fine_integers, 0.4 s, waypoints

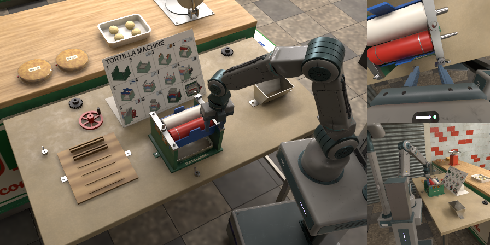R 417 -197 995, 0 0 -100, -99 -12 0, 48. Base. Camera 758 671 2103, -16 -63 -76, -98 20 4
41698,-19711,99521,23528,-20811,-16,4796,0,0,0

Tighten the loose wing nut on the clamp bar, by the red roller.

42467,-22528,99484,24428,-19728,89,4777,8,0,2
